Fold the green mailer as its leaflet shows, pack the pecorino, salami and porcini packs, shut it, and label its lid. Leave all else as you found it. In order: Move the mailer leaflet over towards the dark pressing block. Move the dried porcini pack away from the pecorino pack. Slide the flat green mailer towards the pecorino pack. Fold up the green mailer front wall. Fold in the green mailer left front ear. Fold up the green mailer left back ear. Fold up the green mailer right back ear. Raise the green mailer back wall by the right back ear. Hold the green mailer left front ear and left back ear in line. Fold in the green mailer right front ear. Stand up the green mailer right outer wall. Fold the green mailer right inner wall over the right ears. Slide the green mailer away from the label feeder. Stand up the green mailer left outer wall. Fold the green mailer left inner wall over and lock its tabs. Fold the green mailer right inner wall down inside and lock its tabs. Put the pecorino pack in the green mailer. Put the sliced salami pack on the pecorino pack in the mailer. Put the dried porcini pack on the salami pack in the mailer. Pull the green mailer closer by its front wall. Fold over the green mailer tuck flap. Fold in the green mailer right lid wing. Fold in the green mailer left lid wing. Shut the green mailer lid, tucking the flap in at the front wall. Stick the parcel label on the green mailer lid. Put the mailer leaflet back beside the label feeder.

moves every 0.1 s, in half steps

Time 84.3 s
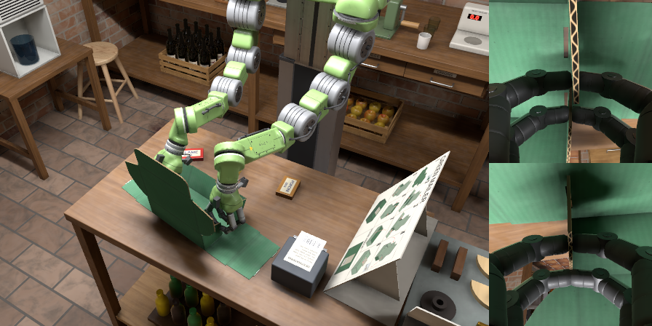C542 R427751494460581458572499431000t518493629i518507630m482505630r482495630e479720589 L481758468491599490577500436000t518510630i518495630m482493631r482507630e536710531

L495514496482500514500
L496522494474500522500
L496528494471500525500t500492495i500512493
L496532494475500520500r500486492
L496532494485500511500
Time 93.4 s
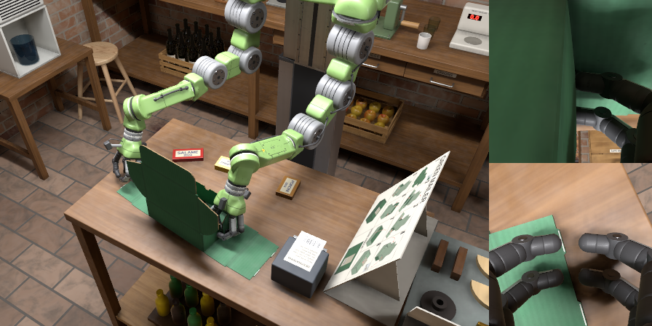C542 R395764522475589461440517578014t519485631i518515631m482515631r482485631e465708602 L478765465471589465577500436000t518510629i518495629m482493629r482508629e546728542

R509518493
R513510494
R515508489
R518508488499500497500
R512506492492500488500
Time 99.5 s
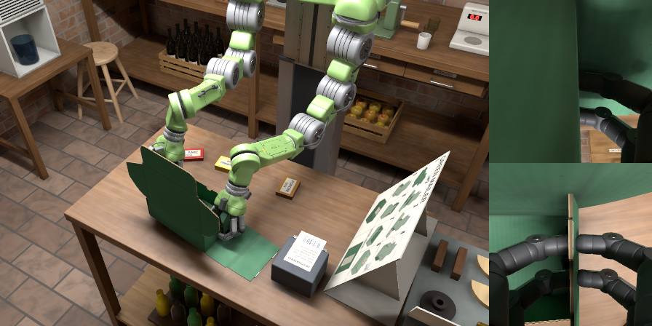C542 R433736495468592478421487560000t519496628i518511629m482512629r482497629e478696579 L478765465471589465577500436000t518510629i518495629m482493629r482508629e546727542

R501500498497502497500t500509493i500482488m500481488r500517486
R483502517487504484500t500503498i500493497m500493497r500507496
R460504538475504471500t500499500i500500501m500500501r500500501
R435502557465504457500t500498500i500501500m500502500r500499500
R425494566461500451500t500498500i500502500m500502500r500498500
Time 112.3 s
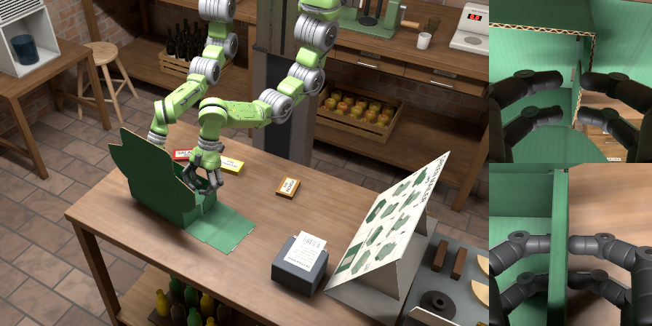C542 R410762517465580451417497555006t520483628i518505627m482504626r482482627e459717620 L462746493481594471585500447013t518515630i518486631m482486631r482514630e521717564

R501500513497486501500 L514498535500488500500
R502510507 L507500520
R501520503500496500500
R501522503 L500500500
R501522503
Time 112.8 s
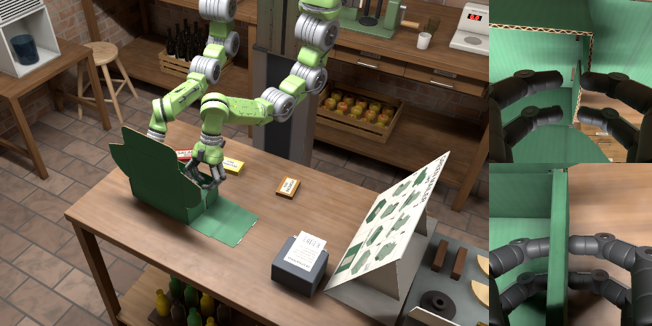C542 R410762518467579448414499551006t517483628i518505627m482504626r482482626e458718622 L464746497483594470587500450013t518515630i518486631m482486631r482514630e522719567

hold
hold
Rt501512491i499484488m499486490r499514493
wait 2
L501500498500498500500
Rt501512492i499484489m499486491r499514494
hold
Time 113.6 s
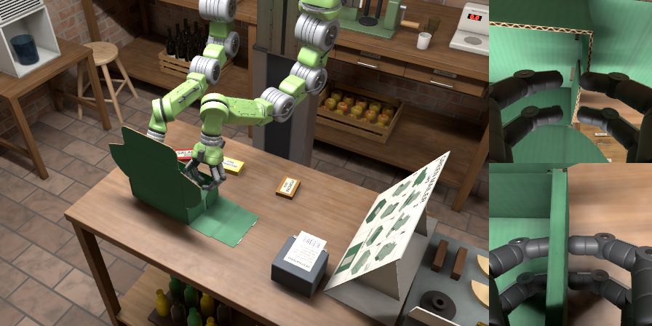C542 R410762518468579448414499551006t518483628i518505627m482504625r482482626e458718622 L464746497483594470587500451013t518515630i518486631m482486631r482514630e522718567

hold
L517480494508462514500
Ri499484489m499486492r499514494 L535460488513424528500
Ri499484489m499486492r499514494 L545456479515406534500
Ri499484489m499486492r499514494 L548466471517406534500
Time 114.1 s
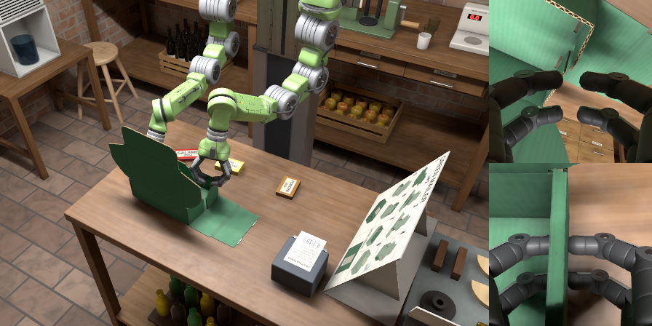C542 R410762518468579448414499551005t519484627i518505627m482504625r482482626e458718622 L470740494481593469598518494013t518515630i518486631m482486631r482514630e526715567

Ri499484488m499486491r499514493 L549474463519406535500
Ri499484488m499486491r499514493 L548478459519406535500
Ri499484488m499487491r499514493 L549486457521408536500
Ri499484489m499487492r499514494 L547492456520408538500
Ri499484489m499487492r499514494 L546498453520408538500e522492483
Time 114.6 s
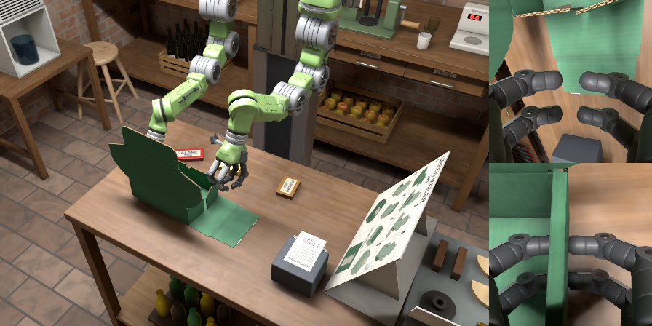C542 R410762518468579448414499551005t519484627i518505627m482504625r482482626e458718622 L482735484477592468557540572013t518515630i518486631m482486631r482514630e532710564

Ri499484489m499487492r499514494 L544502453521408536500e518496481
Ri499484489m499487492r499514494 L542510452522408536500
Ri499484489m499487492r499514494 L540516451522408538500
Ri499484489m499487492r499514494 L538524452522408538500
Ri499484489m499487492r499514494 L534532455522410536500
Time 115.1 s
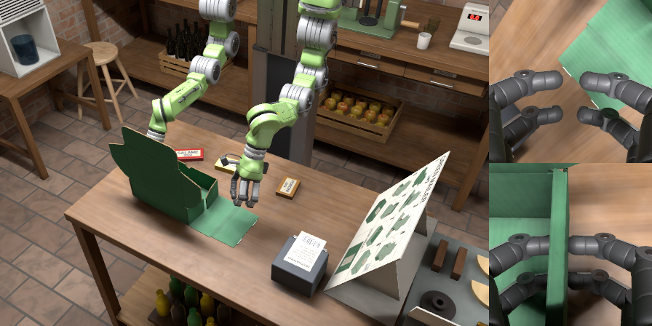C542 R410762518468579448414499551005t519484627i518505627m482504625r482482626e458718622 L494738471474590466470526592013t518515630i518486631m482486631r482514630e537709559

Ri499484488m499487492r499514493 L526542461524410539500
L517550466524410539500
L510558474524410539500
L503556480522418536500
L499536491515448523500
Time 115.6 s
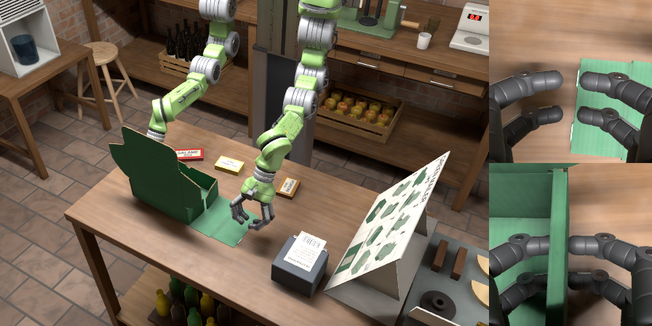C542 R410762518468579448414499551005t519484627i518505627m482504625r482482626e458718622 L498750462471589464412491546013t518515630i518486631m482486631r482514630e540710557

L499512497
hold
hold
L499500502500500500500
hold
L494520504
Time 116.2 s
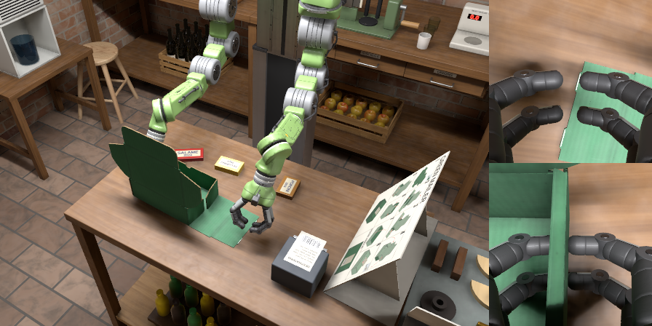C542 R410762518468579448414498551005t519484627i518505627m482504625r482482626e458718622 L498753462471588463407483532013t518515630i518486631m482486631r482514630e540711557

L488556508
L488568510
L488548508
L491524507
L492512505
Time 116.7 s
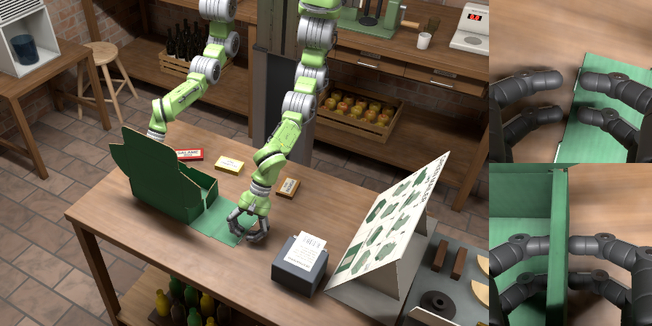C542 R410762518468579448414498551005t519484627i518505627m482504625r482482626e458718622 L495765464471588463407483532013t518515630i518486631m482486631r482514630e539715559

Ri499484488m499487492r499514493 L489506506e496510505
Ri499484488m499487492r499514493 L485506511m500499500e495510507
Ri499484488m499487493r499514493 L485504511504498506500e499504502
L491502507512498518500m500498501e507496492
L497502503518500526500
